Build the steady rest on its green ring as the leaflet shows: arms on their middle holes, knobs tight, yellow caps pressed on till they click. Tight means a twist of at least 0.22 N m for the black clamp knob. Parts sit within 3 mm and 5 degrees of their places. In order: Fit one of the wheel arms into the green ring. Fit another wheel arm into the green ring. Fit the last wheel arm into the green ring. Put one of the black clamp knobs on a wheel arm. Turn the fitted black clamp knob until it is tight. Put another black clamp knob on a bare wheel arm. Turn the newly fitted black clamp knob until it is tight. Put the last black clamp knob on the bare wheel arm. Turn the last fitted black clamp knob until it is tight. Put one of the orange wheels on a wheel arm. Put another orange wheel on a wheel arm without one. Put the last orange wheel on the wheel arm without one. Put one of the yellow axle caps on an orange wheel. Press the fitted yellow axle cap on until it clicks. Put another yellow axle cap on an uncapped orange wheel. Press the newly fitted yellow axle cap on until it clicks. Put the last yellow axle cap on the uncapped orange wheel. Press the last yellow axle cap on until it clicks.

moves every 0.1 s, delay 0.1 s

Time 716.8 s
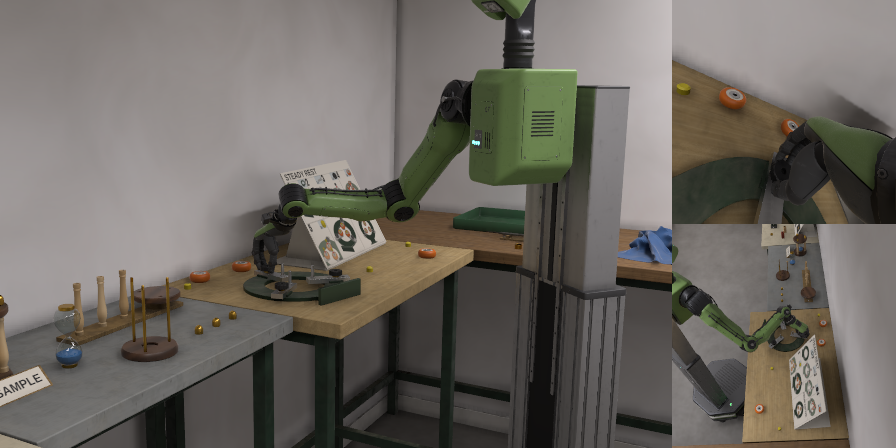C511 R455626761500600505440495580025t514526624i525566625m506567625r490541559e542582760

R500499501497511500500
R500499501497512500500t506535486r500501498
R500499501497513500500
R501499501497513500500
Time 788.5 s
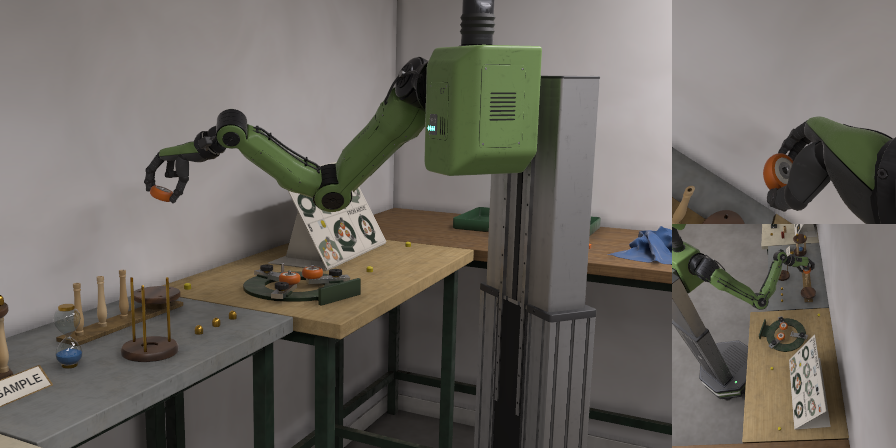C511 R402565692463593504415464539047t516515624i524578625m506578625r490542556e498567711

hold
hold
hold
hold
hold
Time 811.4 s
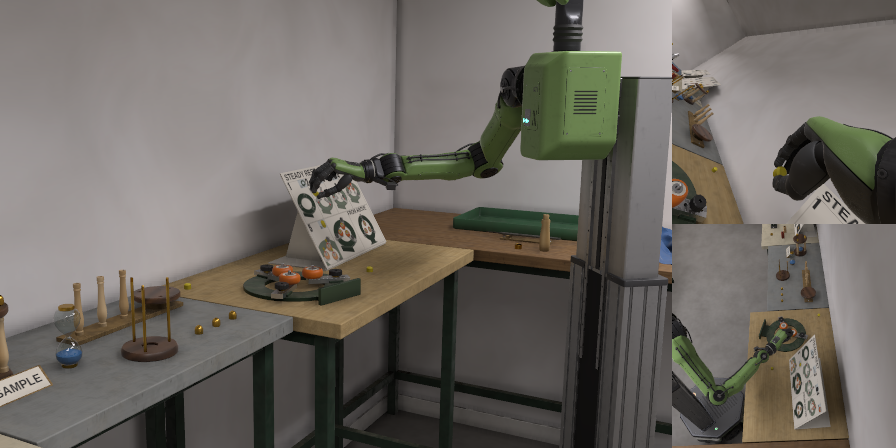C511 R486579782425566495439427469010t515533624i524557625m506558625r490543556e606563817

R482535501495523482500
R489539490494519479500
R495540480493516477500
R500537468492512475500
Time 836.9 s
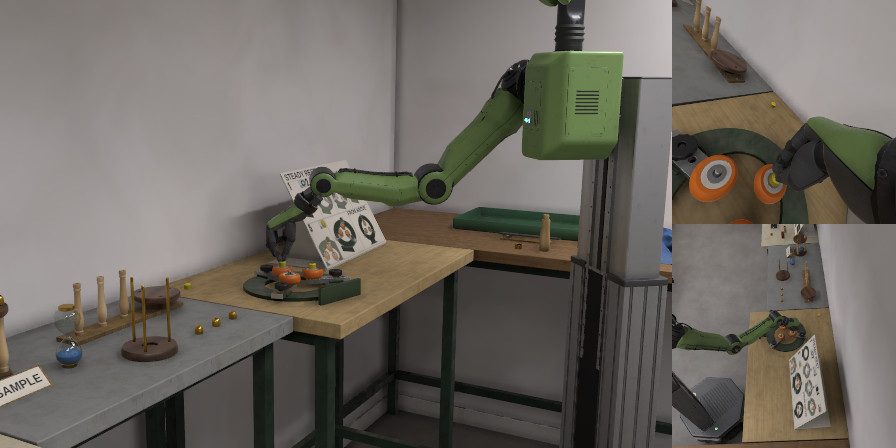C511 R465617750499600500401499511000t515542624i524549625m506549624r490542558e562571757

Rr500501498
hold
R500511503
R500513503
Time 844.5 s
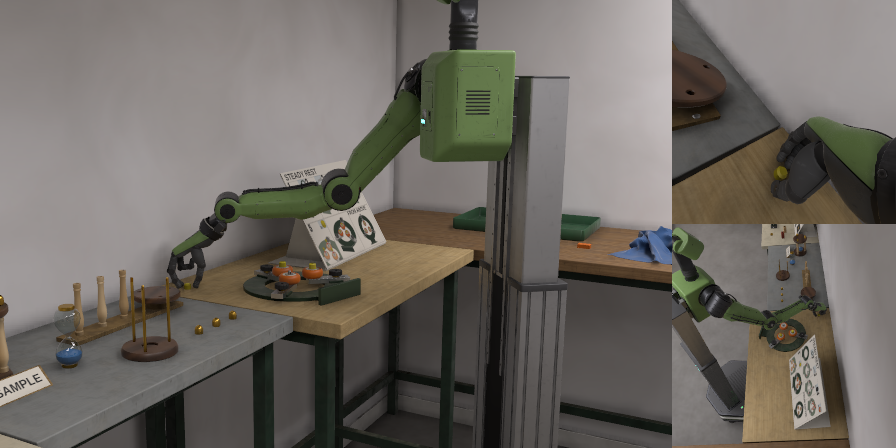C511 R406632737500600500400500508025t515527624i523567625m506566625r490540566e503572744

Rt500504500i500496500m500495500
Rt500504500i500496500m500495500
Rt500504500i500496500m500495500
Rt500499500i500496500m500499500
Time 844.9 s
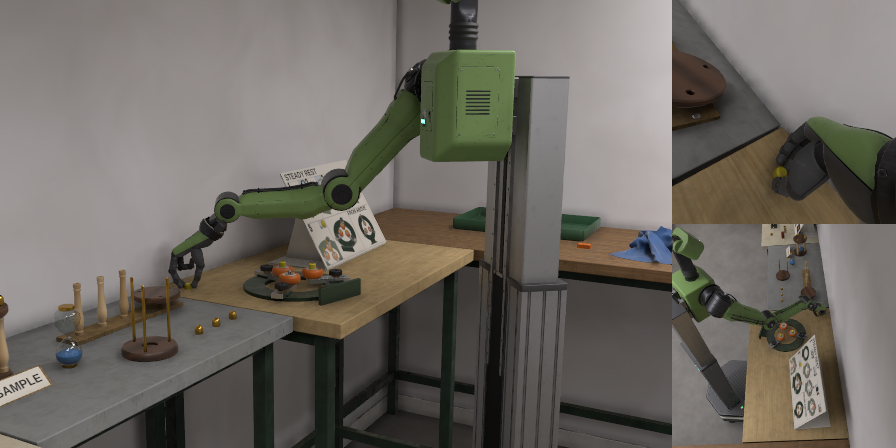C511 R406632737500600500400500508016t515531624i523563625m506561626r490540566e503572744

Ri500496500
Ri500496500
Ri500496500
Ri500496500
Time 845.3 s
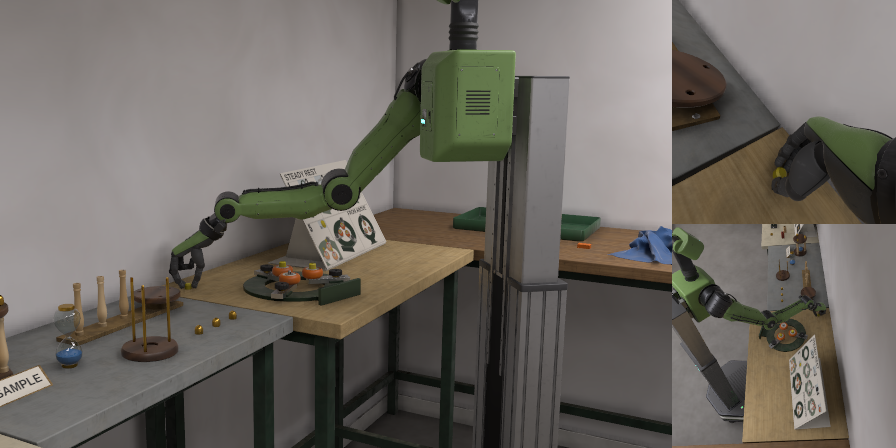C511 R406632737500600500400500508014t515530624i523558625m506560626r490540566e503572744

Rt500504499i500499500m500498499
Rt501509498i500499499m500496498r500500498
Rr500500497
Ri499498499
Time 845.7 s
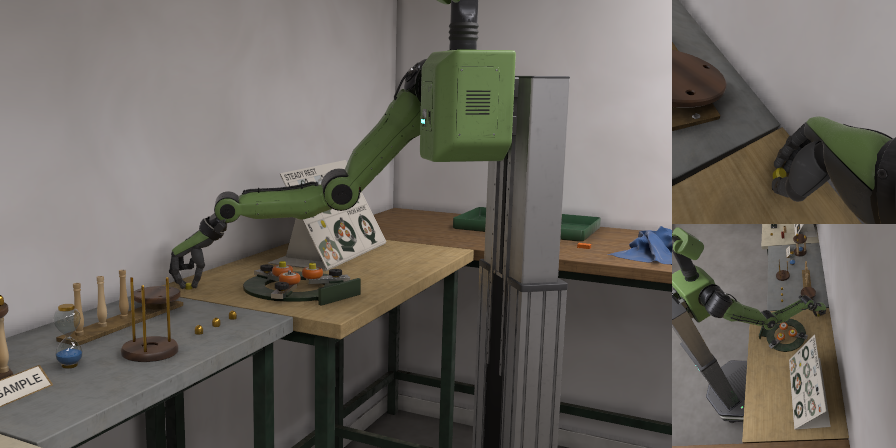C511 R406632737500600500400500508013t515530624i524557626m506559625r490540566e503572744

R500501500t500508498i499496498m500496498r500500497
Rt500509497i499495498m499495498r500500497
R500500500
Rt501509498i499496499r500500497
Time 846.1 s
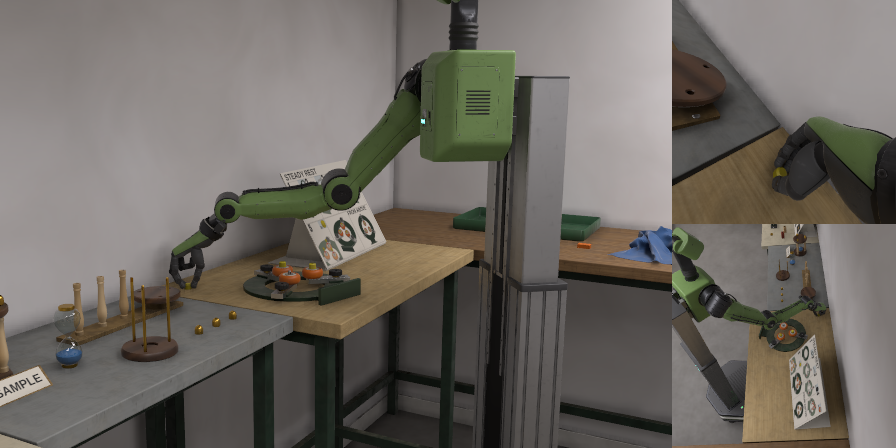C511 R406632737500600500400500508011t515532624i524557625m506558625r490540562e503572744

hold
Rr500501497
hold
R500493500
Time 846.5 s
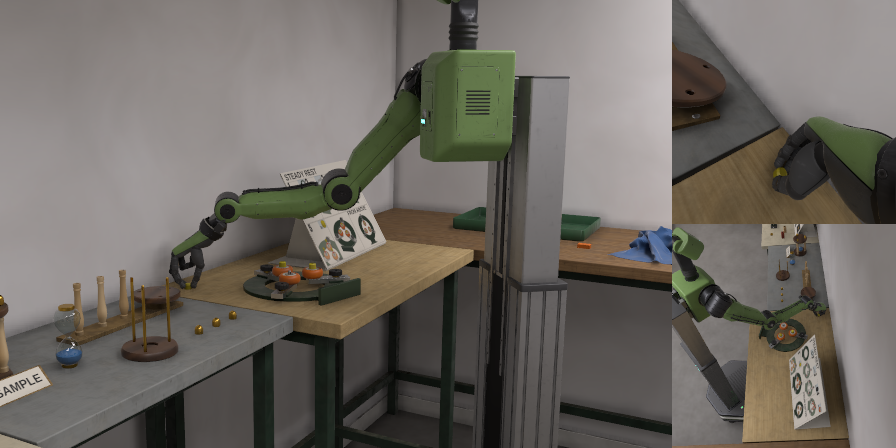C511 R406632737500600500400500508010t515532624i523557625m506558625r490540558e503572744

R500481500r500501499
R503470500500501500500
R511464500500502500500
R524469499t500509497i499495498r500501499
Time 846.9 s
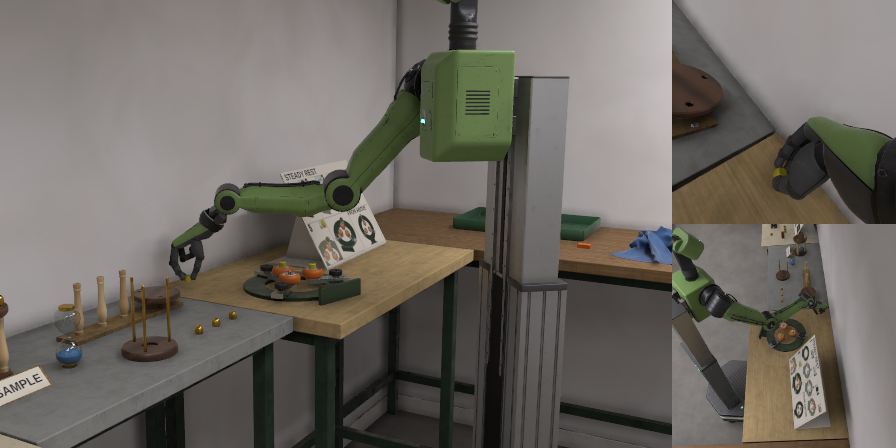C511 R407625737500600500400500509010t515532624i523557625m506558625r490542557e504574745

R537482499t500511497m500495498
R546492499t501512496i499494498m500494498
R550496498t501513496m500493497
R551497498i499493498
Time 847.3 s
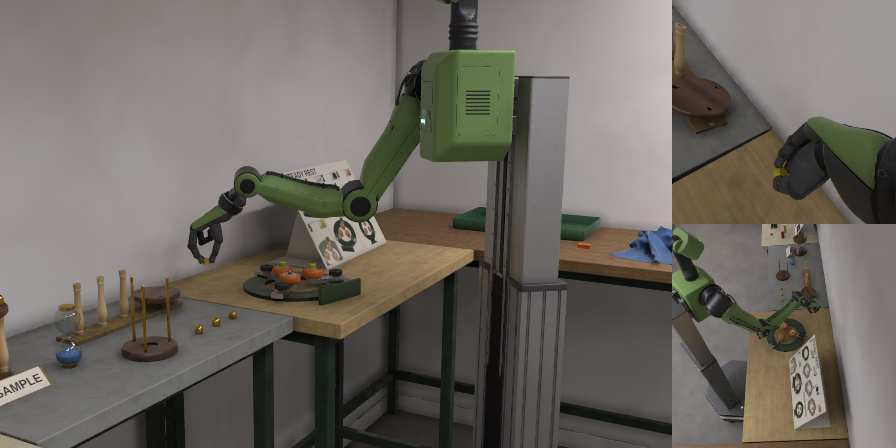C511 R421615737499600500401499510010t515533624i523557625m506559625r490543556e517582749

R552497498500499499500m500492497
R552496497
R552496497500498499500
R552497498500498499500
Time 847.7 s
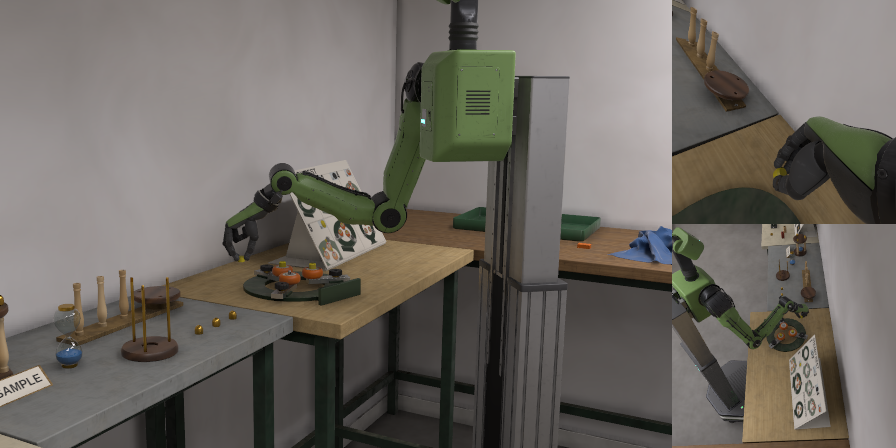C511 R443613737499600500400499509009t515533624i524556625m506558625r490543556e536589753

R552497498500497499500
R547497498500497499500
R537497498500497499500
R524499498
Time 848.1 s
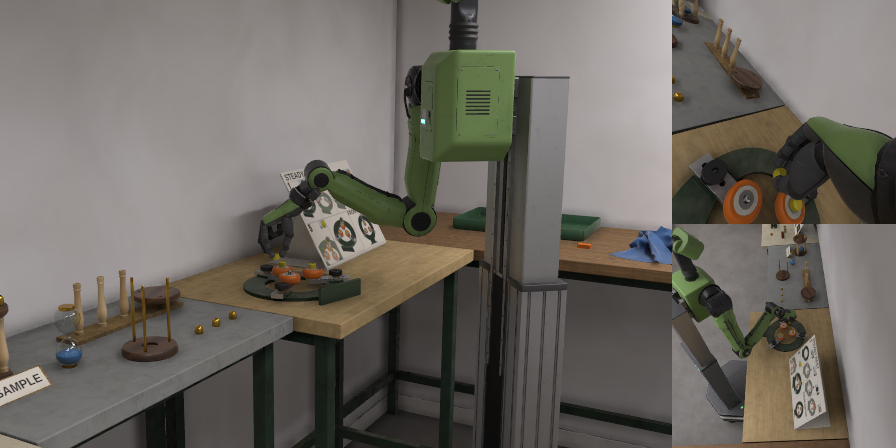C511 R465611736499600500400499505009t515533624i524556625m506558625r490543556e555591757

R510500498t501511497i498495498m500493497
Rt501509497m500494497
Rt501509498i499496499
Rm500495498
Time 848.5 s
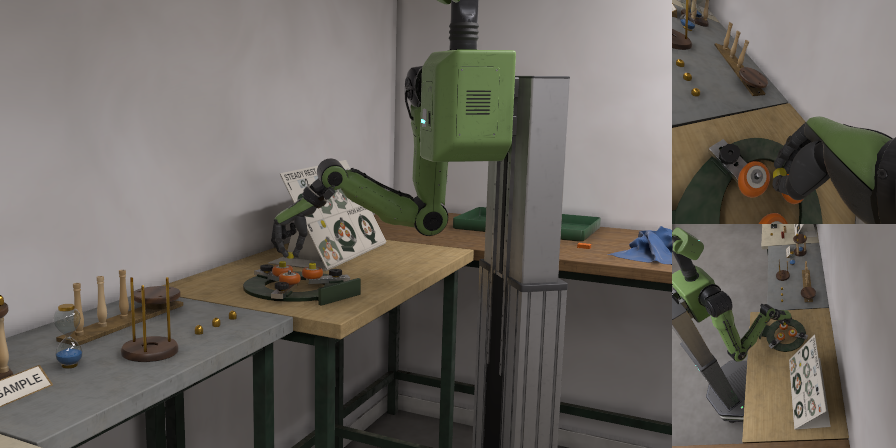C511 R472611736500600500400500504010t515532624i523556625m506558625r490543556e560591758

hold
hold
R500503496500498500500
R500507492500496500500
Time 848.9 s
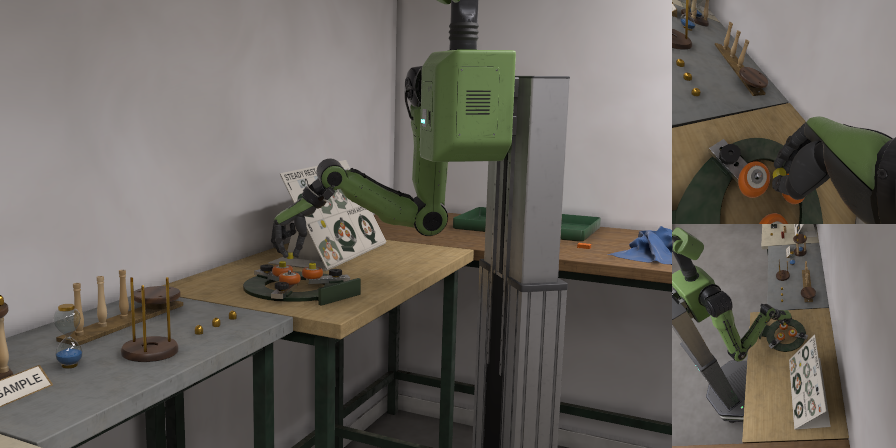C511 R472611736500600500400500504010t515532624i524556625m506558625r490543556e560591758

R500510489500495500500
R500511487500494500500
R500511490500496500500
R500508496500498501500
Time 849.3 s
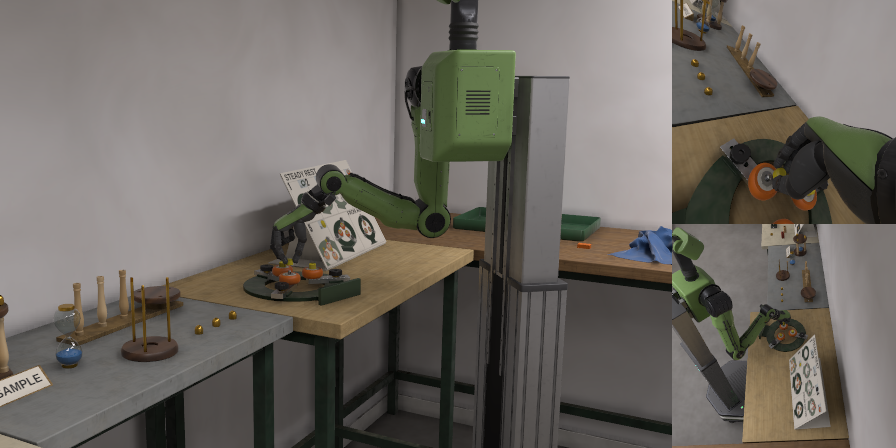C511 R471615731500600500400500496010t515532624i524556625m506558625r490543556e561592753

R500505499
hold
hold
hold
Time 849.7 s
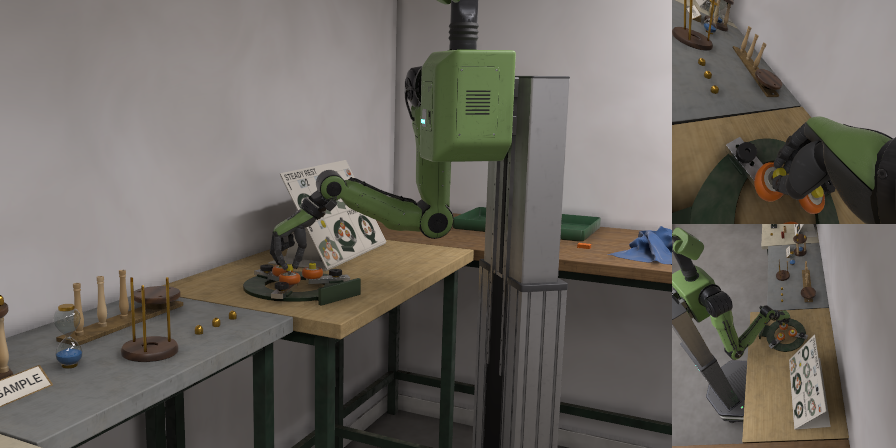C511 R471617730500600500400500494010t515532624i524556625m506558625r490543556e563592752

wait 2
R500502500
R500504500
R500506499t502510497i499495498
R500506499
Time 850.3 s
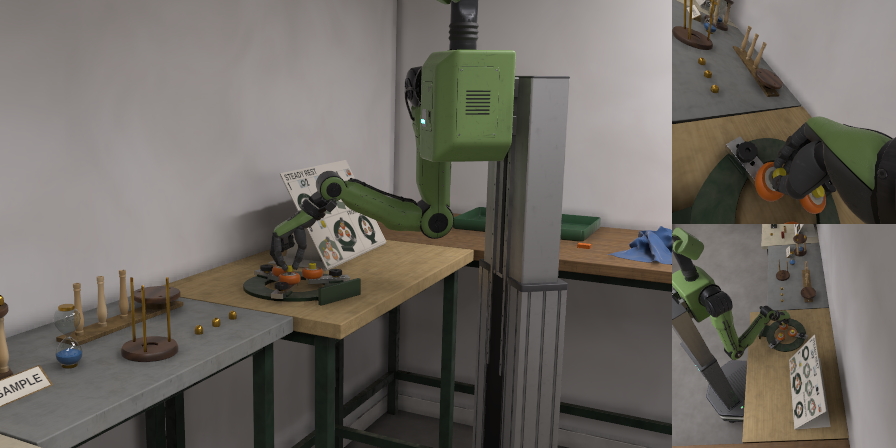C511 R471618730500600500400500495010t515532624i524556625m506558625r490543556e563592752

R500506500500499500500
R500504500
hold
Rt502512496m499494497
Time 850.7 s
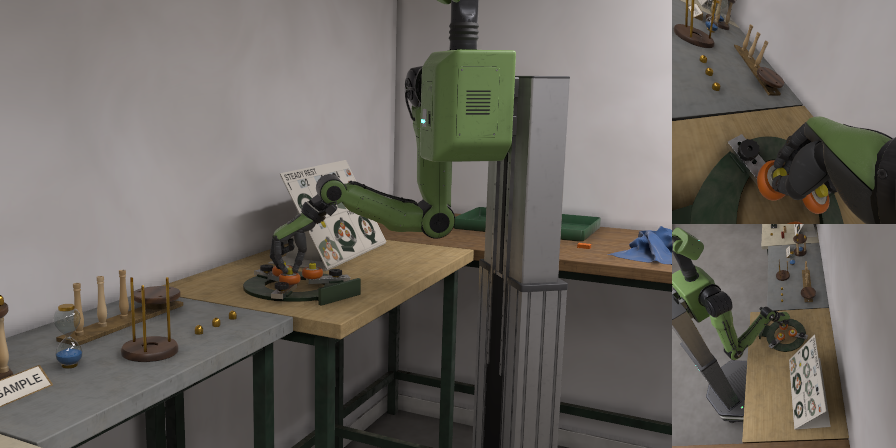C511 R471620730499600500400499494010t515532624i524555625m506558625r490543556e564592752

Rt502514496i499495498m499493497
R500500500500500500500
hold
hold
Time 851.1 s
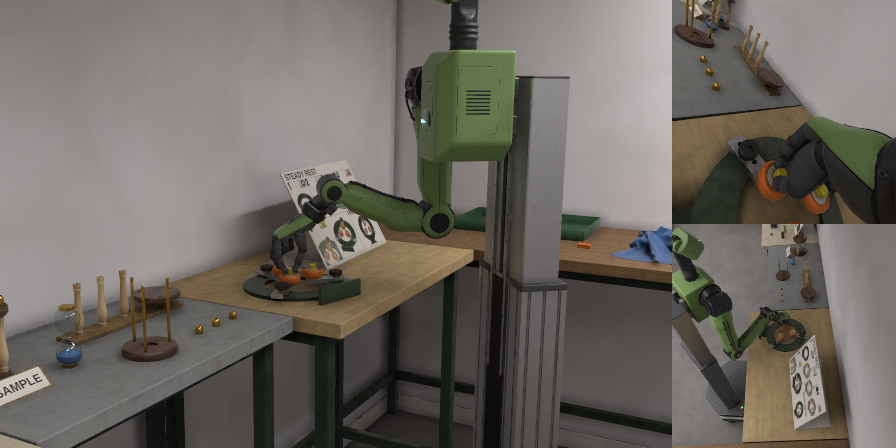C511 R471620730499600500400499494009t515532624i524555625m506558625r490543556e564592752

hold
hold
R500500500
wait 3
Rt501509498i499496499m500495498
Rt500502500i500499500m500499500
Rt500499500i500501500m500501500
